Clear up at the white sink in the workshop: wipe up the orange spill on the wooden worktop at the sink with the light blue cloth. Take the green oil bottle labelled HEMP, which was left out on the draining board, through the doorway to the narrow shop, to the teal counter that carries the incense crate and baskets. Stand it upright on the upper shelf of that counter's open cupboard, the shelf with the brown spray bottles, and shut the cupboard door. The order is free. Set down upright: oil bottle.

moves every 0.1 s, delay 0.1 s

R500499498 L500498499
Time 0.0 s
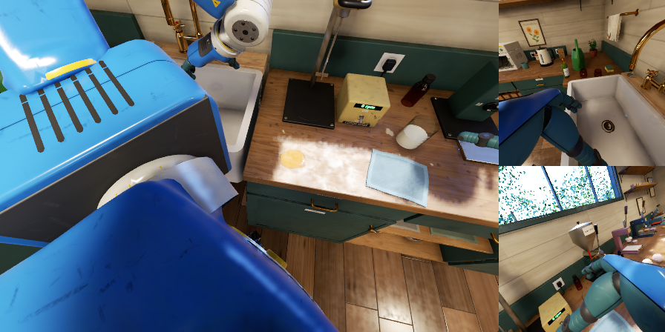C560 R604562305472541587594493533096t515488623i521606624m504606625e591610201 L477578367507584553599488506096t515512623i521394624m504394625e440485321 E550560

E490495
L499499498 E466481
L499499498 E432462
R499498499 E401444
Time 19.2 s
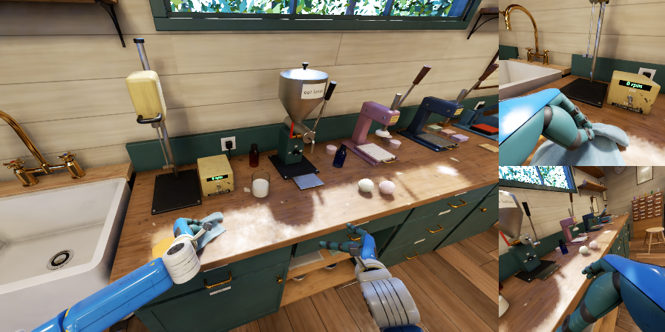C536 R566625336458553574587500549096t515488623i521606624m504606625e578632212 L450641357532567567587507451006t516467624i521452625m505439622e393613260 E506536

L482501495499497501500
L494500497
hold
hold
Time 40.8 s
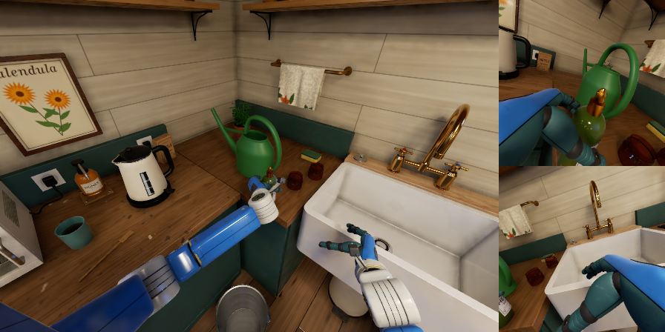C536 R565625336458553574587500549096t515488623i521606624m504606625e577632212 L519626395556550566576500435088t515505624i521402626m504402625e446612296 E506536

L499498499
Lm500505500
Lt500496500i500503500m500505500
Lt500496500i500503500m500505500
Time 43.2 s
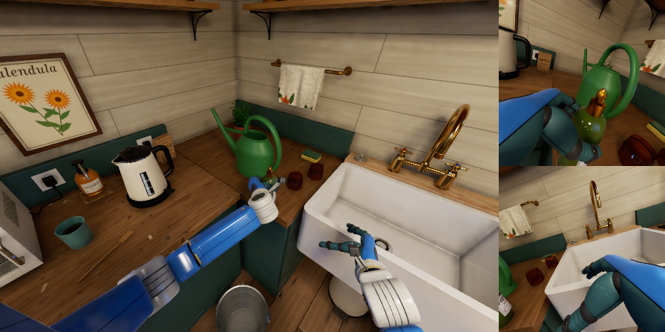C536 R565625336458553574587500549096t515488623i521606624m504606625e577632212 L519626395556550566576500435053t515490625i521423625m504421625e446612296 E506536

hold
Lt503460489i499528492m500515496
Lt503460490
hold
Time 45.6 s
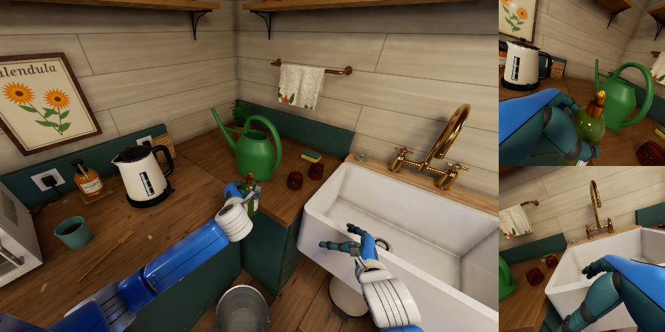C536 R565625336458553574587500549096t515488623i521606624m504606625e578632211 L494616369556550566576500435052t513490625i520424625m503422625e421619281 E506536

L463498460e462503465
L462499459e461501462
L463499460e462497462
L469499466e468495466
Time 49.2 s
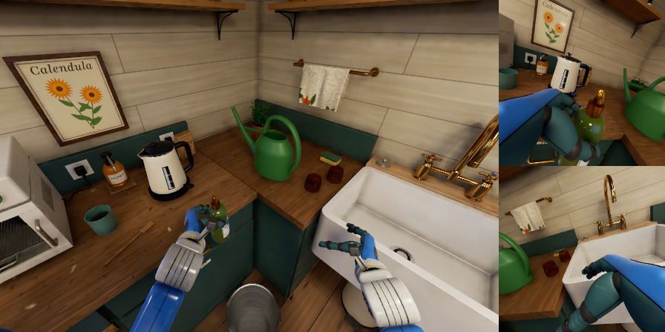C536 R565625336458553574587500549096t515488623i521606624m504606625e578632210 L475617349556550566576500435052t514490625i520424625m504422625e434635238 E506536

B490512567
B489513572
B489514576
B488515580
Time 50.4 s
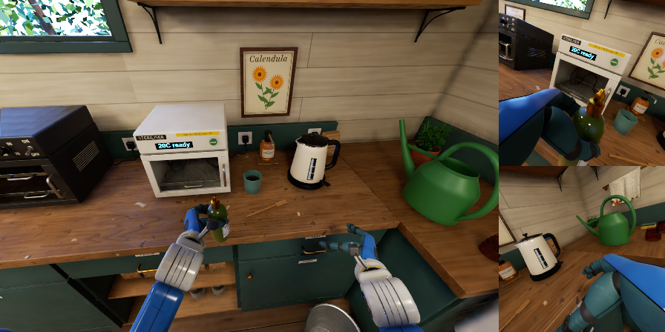C536 R566625336458553574587500549096t515488623i521606624m504606625e578632212 L475617349556550566576500435052t514490625i520424625m504422625e434635236 E506536

B495507535
B496504525
B498502514
B500501506
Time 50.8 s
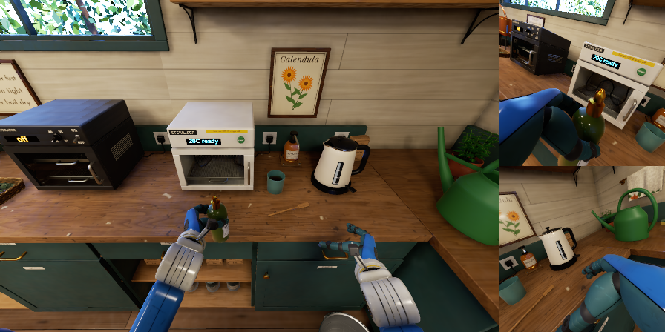C536 R566625336459553574587500549096t515488623i521606624m504606625e579632212 L475617349556550566576500435052t514490625i520424625m504422625e434635237 E506536

B501502509
B501505520
B501508532
B502510543
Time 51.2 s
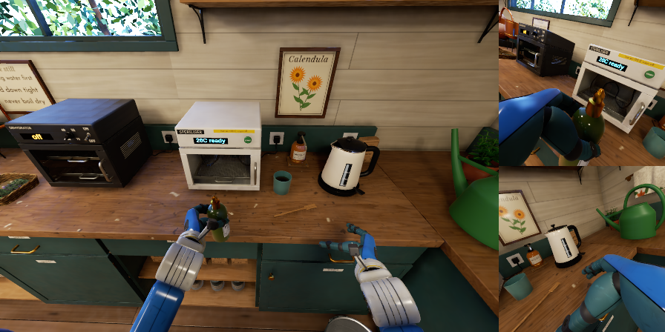C536 R565625336458553574587501549096t515488623i521606624m504606625e576632212 L474616349556550566576500435052t515490625i520424625m504422625e432635237 E506536

B502512552
B502514561
B502515568
B503516573
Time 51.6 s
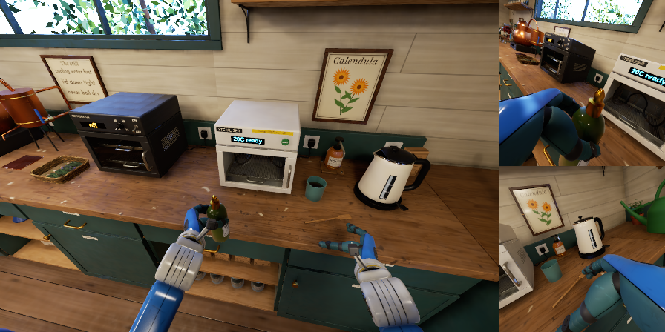C536 R565625336458553574587500549096t515488623i521606624m504606625e577632212 L475617349556550566576500435052t515490625i520424625m504422625e433635236 E506536

B503517577
B503518581
B502519581
B503519581
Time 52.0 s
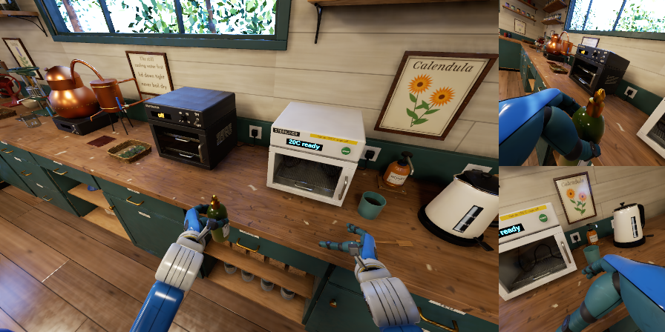C536 R565625336458553574587500549096t515488623i521606624m504606625e577632212 L475617349556550566576500435052t515490625i520424625m504422625e433635236 E506536

B503518580
B502517575
B502515569
B502514562
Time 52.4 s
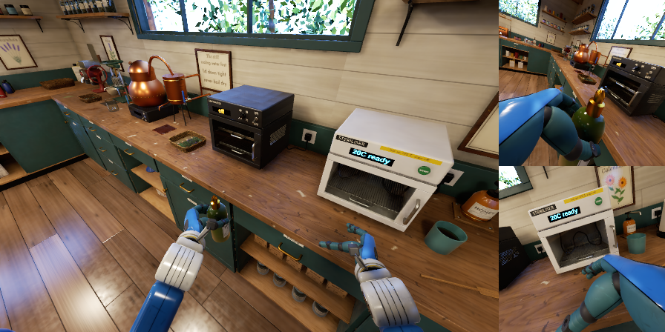C536 R566625336458553574587500549096t515488623i521606624m504606625e578632212 L475617349556550566576500435052t515490625i520424625m504422625e434635236 E506536

B502512554
B502510545
B502507534
B501505524
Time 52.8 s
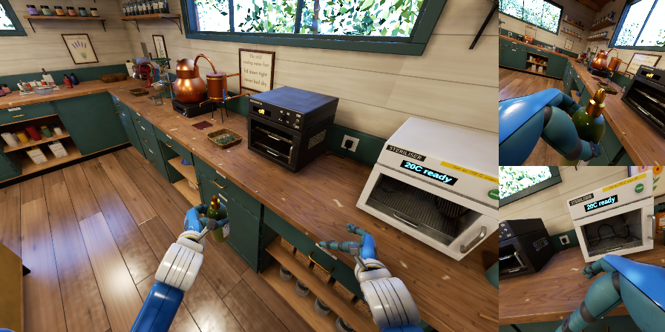C536 R566625336459553574587500549096t515488623i521606624m504606625e579632212 L475617349556550566576500435052t515490625i520424625m504422625e434635236 E506536

B500503512
B501501506
B502501511
B504503522
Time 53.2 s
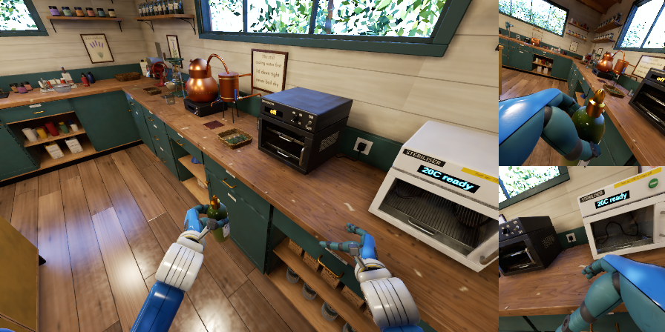C535 R565625336458553574587500549096t515488623i521606624m504606625e578632212 L475616349556550566576500435052t515490625i520424625m504422625e433635237 E506536

B507505533
B509506543
B511507554
B512508562
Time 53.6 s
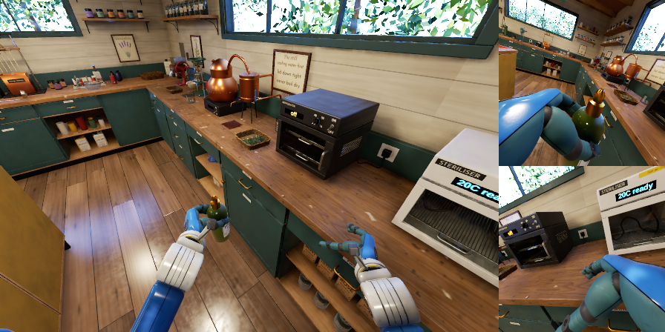C536 R565625336458553574587500549096t515488623i521606624m504606625e577632212 L475617349556550566576500435052t515490625i520424625m504422625e433635237 E506536

B514509569
B514510574
B515511579
B515511580
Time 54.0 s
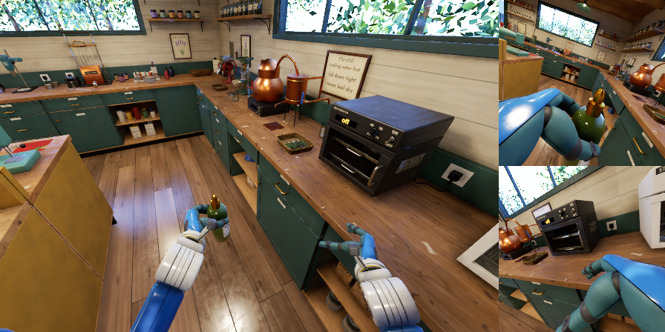C536 R565625336458553574587501549096t515488623i521606624m504606625e577632209 L475617349556550566576500435052t515490625i520424625m504422625e434635238 E506536

B516511581
B515510579
B515510577
B514509572
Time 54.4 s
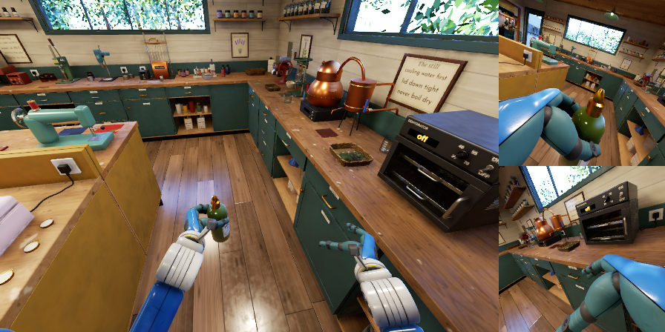C536 R565625336458553574587500549096t515488623i521606624m504606625e578632209 L475617349556550566576500435052t515490625i520424625m504422625e434635237 E506536

B513509566
B511508558
B510507549
B508505540
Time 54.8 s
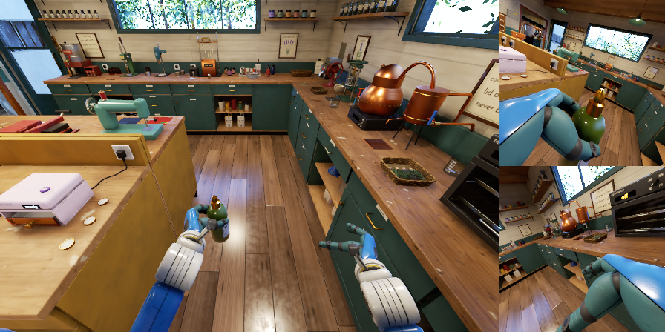C536 R566625336458553574587500549096t515488623i521606624m504606625e578632210 L475617349556550566576500435052t515490625i520424625m504422625e434635237 E506536

B506503530
B503502519
hold
hold
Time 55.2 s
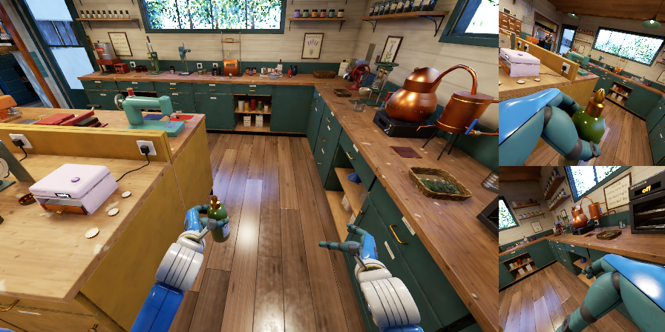C536 R566625336458553574587500549096t515488623i521606624m504606625e578632212 L475617349556550566576500435052t515490625i520424625m504422625e433635236 E506536

hold
hold
hold
hold
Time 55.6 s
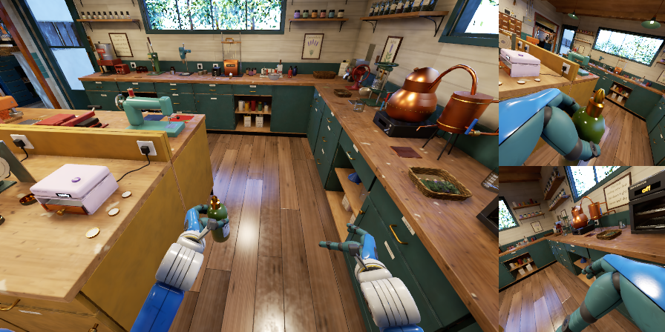C536 R565625336458553574587500549096t515488623i521606624m504606625e578632212 L475617349556550566576500435052t515490625i520424625m504422625e433635237 E506536

Lt504460489i500527493m500515495
hold
hold
hold
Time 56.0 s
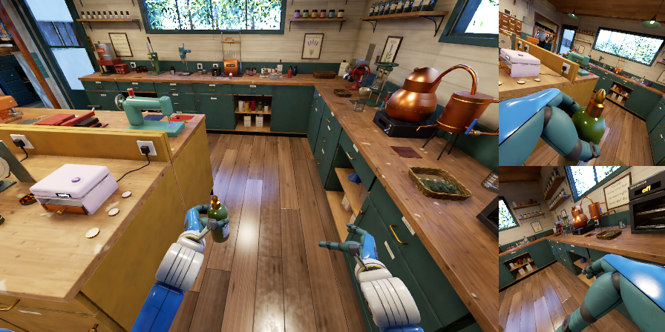C536 R565625336458553574587500549096t515488623i521606624m504606625e578632212 L475617349556550566576500435052t514490624i521424625m503423625e433635237 E506536

B503500500
B509500500
B516500500
B522500500
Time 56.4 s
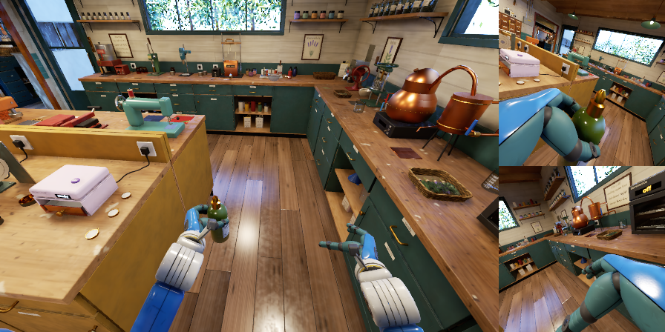C535 R566625337458553574587500549096t515488623i521606624m504606625e578632213 L475616349556550566576500435052t514490624i521424625m503423625e433635238 E506536

B527500500
B533500500
B538500500
B544500500
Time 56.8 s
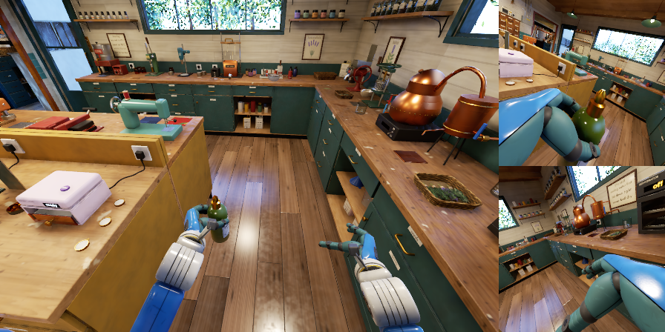C535 R565625336458553574587500549096t515488623i521606624m504606625e578632213 L475616349556550566576500435052t514490624i521424625m503423625e433635237 E506536

B549500500
B554500500
B557500500
B560500500
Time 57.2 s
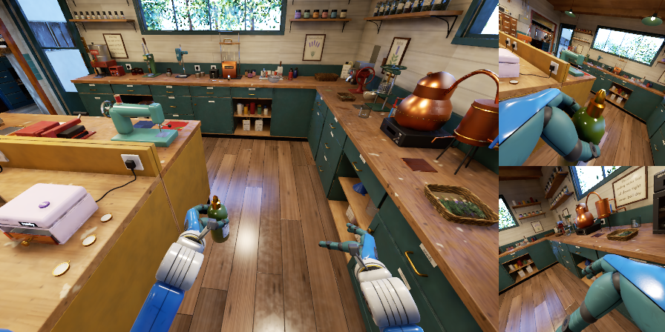C536 R565625336458553574587500549096t515488623i521606624m504606625e577632209 L475617349556550566576500435052t514490624i521424625m503423625e433635233 E506536

B564500500
B568500500
B570500500
B573500500
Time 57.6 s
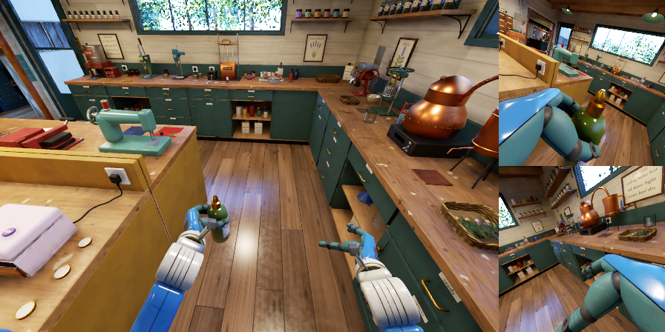C536 R565625336458553574587500549096t515488623i521606624m504606625e577632208 L475617349556550566576500435052t514490624i521424625m503423625e433635233 E506536

B575500501
B575501501
B575501500
B575500500
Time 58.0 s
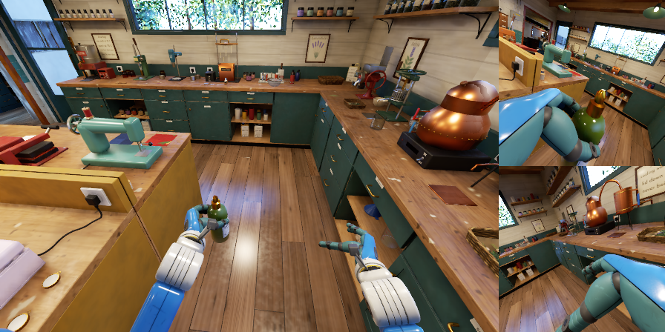C536 R565625336458553574587500549096t515488623i521606624m504606625e578632212 L475617349556550566576500435052t514490624i521424625m503423625e433635236 E506536

B576500500
B574500500
B573500500
B571500500
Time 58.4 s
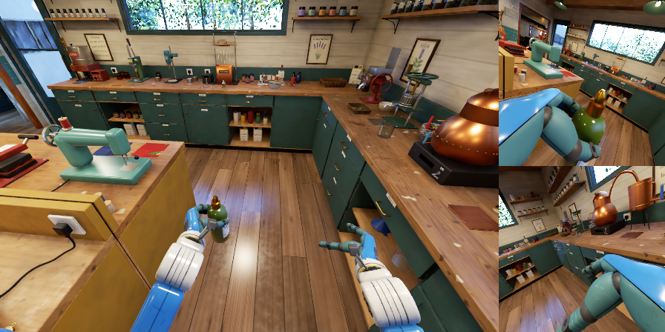C536 R565625336458553574587500549096t515488623i521606624m504606625e577632208 L475617349556550566576500435052t514490624i521424625m503423625e433635232 E506536

B569500500
B565500500
B562500500
B560500500
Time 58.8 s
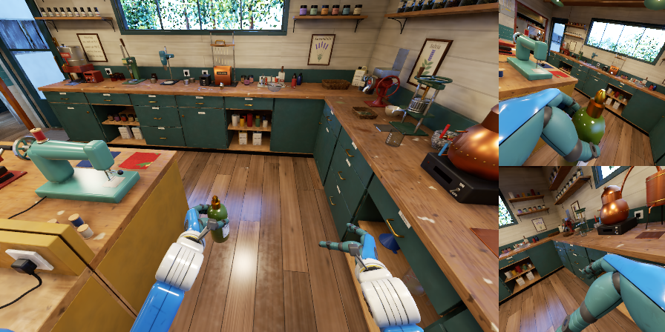C536 R565625336458553574587500549096t515488623i521606624m504606625e578632211 L475617349556550566576500435052t514490624i521424625m503423625e433635236 E506536

B556500500
B551500500
B546500500
Lt506459489i500525493m501514496 B540500500
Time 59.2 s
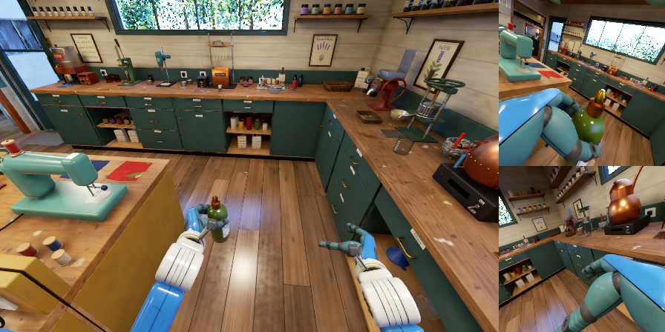C536 R565625336458553574587501549096t515488623i521606624m504606625e578632211 L475617348556550566576500435052t514490624i521424625m503423625e433635236 E506536

B535500500
B530500500
B524500500
B518500500
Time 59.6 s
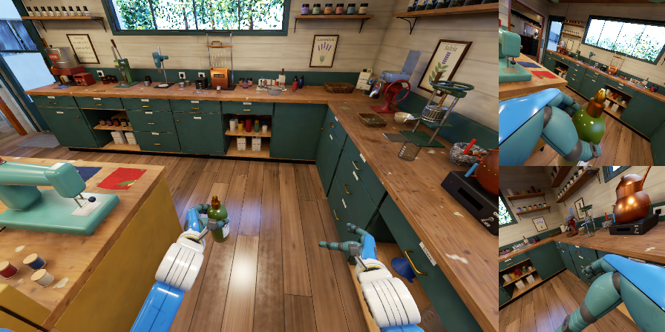C536 R565625336458553574587500549096t515488623i521606624m504606625e578632211 L475617348556550566576500435052t514490624i522424625m504423625e433635236 E506536

B512500500
B506500500
B503500500
B506500500
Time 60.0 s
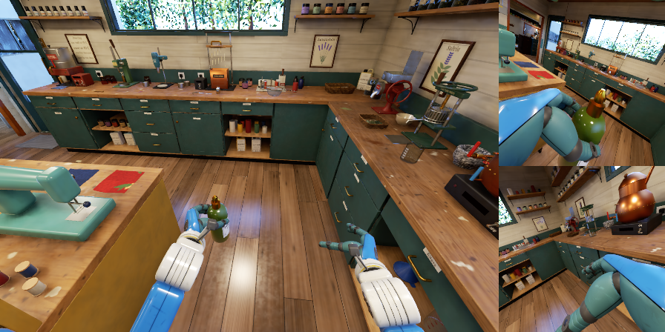C536 R565625336458553574587500549096t515488623i521606624m504606625e578632211 L475617349556550566576500435052t514490624i522424625m504423625e433635236 E506536

B512500500
B518500500
B524500500
B530500500
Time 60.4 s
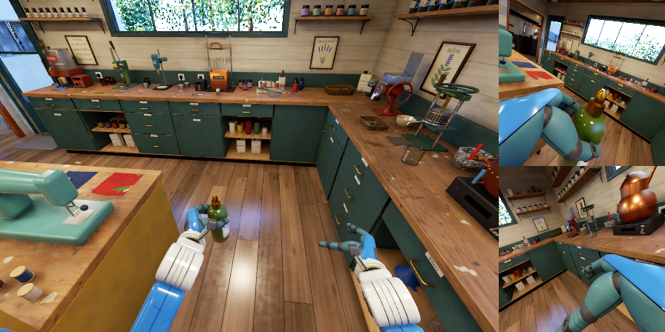C535 R565625336458553574587500549096t515488623i521606624m504606625e578632213 L475617349556550566576500435052t514490624i522424625m504423625e433635237 E506536

B536500500
B541500500
B546501500
B550501501
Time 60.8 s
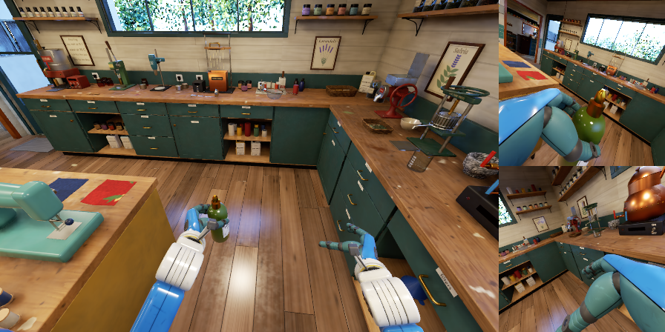C535 R565625336458553574587500549096t515488623i521606624m504606625e578632213 L475616349556550566576500435052t514490624i522424625m504423625e433635237 E506536

B555500501
B558500500
B562500500
B566500500
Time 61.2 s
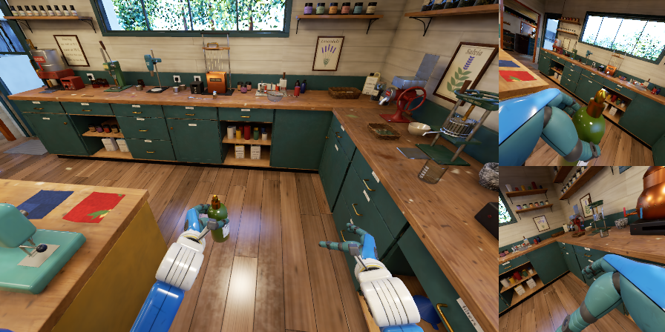C535 R565625336458553574587500549096t515488623i521606624m504606625e578632213 L475616349556550566576500435052t514490624i522424625m504423625e433635237 E506536

B568500500
B572500500
B573500500
B574500500
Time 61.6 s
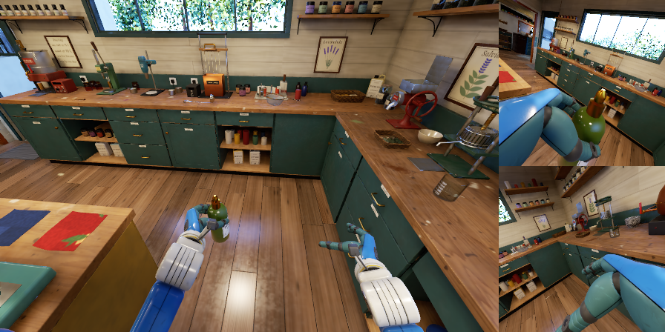C536 R565625336458553574587500549096t515488623i521606624m504606625e577632208 L475617349556550566576500435052t514490624i522424625m504423625e433635233 E506536

B576500500
B575500500
B576500500
B576500500
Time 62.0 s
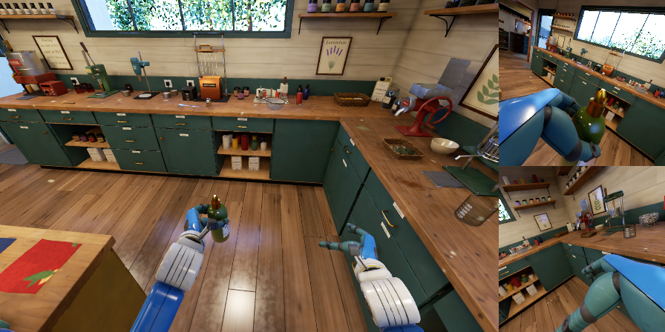C536 R565625336458553574587500549096t515488623i521606624m504606625e578632212 L475617349556550566576500435052t514490624i522424625m504423625e433635236 E506536

B575500500
Lt507459490i499526493 B573500500
B571500500
B570500500
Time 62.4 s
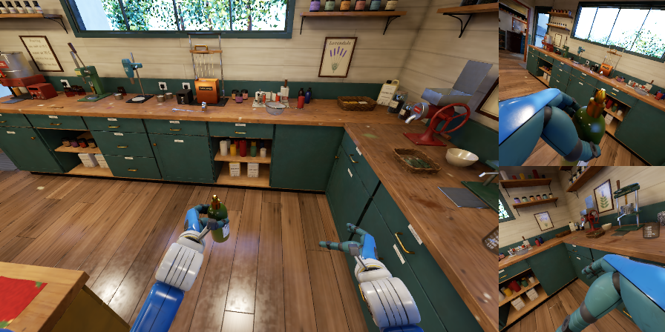C536 R565625336458553574587500549096t515488623i521606624m504606625e578632212 L475617349556550566576500435052t516490624i521424625m504423625e433635236 E506536

B566500500
B563500500
B560500500
B556500500
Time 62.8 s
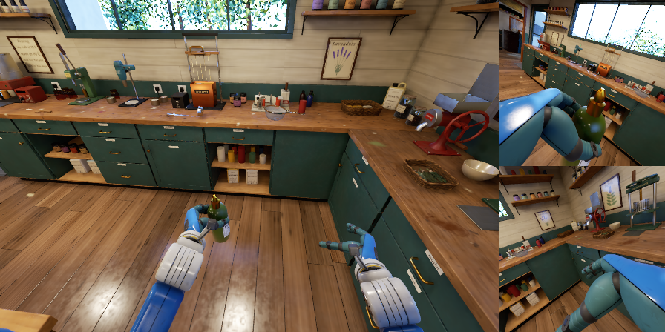C536 R565625336458553574587500549096t515488623i521606624m504606625e577632209 L475617349556550566576500435052t516490624i521424625m504423625e433635233 E506536

B552500501
Lt504459489 B547501501
B542501500
B537500500
